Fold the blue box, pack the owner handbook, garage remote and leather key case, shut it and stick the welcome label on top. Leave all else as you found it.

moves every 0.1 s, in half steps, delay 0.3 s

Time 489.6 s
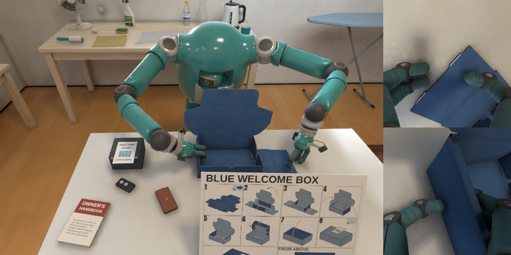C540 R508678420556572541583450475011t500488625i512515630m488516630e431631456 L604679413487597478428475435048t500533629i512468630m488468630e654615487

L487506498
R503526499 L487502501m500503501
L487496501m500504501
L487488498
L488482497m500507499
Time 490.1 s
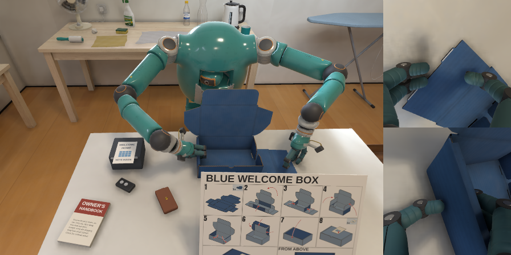C540 R508678420556572541583450475011t500487625i512515630m488516630e431631456 L602679412488597477428476435049t500533629i512468630m488465631e653616485

L487474498m500509498
L485470497m500511498
L478464497m500511497
L476462496m500512497
L479476496m500512497
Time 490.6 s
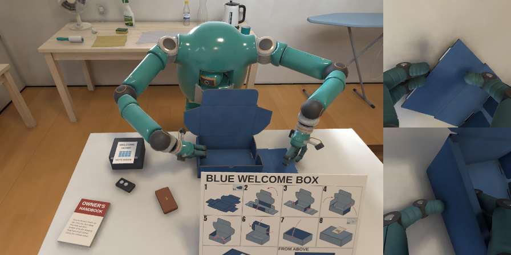C540 R507678420556572541583450475011t500487625i512515630m488516630e431631456 L600675412488597478428476435051t500533629i512468630m488462633e653615484

Lm500511497
Lm500510497
Lm500509498
hold
hold
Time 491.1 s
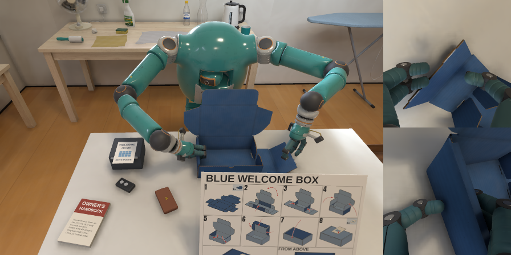C540 R507678420556572541583450475011t500487625i512515630m488516630e432631456 L597668413488597478428476435048t500533629i512468630m488467630e652612483

L492500495m500507500
L482486495499498502500
L470470495m500506500
L463464495
L461464494500498500500m500504500
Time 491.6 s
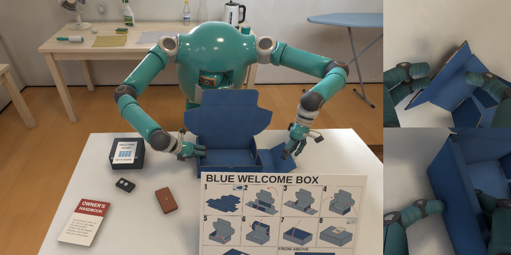C540 R508678420556572541583450475011t500487625i512515630m488516630e432631456 L597667413488597478428476435047t500533629i512468630m488469630e652612483

L458466494m500502500
L457470493502500501500m500501500
L451476494m500501500
L449482493m500499500
L442488493503498499500m500499500
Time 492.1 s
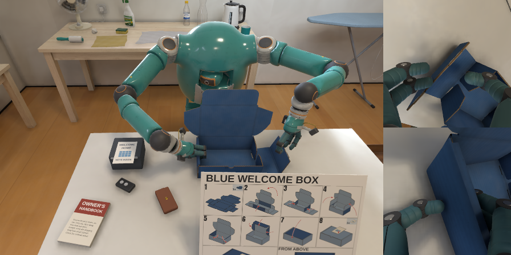C540 R508678420556572541583450475011t500488625i512515630m488516630e432631456 L590659412488597477429476434046t500533629i512468630m488472630e648610478

L436496492m500498500
L432498491503500499500
L431500493502500501500m500499500e453498462
L432506494502500501500m500499500e454502468
L433514492502500501500e451506468
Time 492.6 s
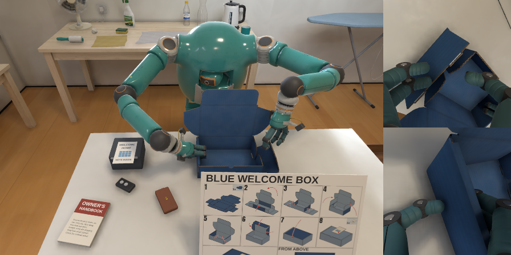C540 R508678420556572541583450475011t500488625i512515630m488516630e431631456 L574653412488597479429477433047t500533629i512468630m488470630e639610469

L436522492502500501500
L442534493
L460542495
L479550496m500500501
L497548498m500499501
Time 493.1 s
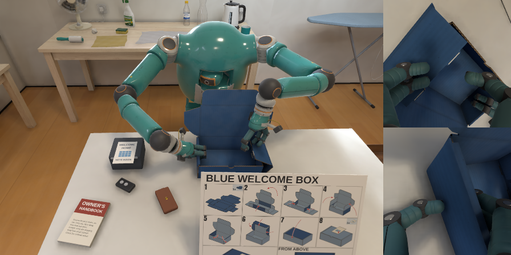C540 R508678420556572541583450475011t500488624i512515630m488516630e432631456 L555655411488597481429478433048t500533629i512468630m488468630e626611460

L508542498
L511534498i500498502
Li500497503
R502528501 Li500496504
Li500495504
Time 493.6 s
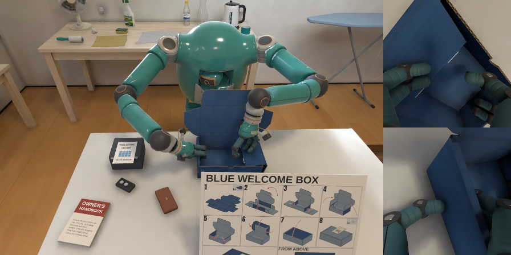C540 R508678420556572541583450475011t500488625i512515630m488516630e432631456 L550664411488597480429477433047t500533629i512470629m488468631e622616458

Li500495504
Li500494504
hold
Li500494503
hold
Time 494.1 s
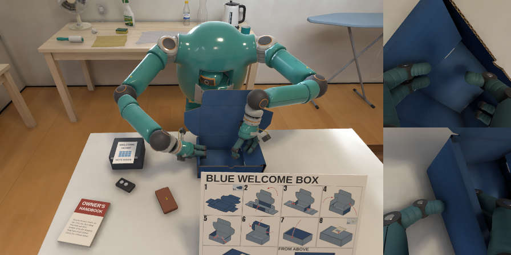C540 R508678420556572541583449475011t500488624i512515630m488516630e432631456 L550665411489598481429479433047t500533629i512471630m488468631e621616458

Li500494503
hold
L501500496t500492500i500504500m500508499
L489464495t500489500i500506499m500511499
L493428496499500504500t500498500i500504499m500502500
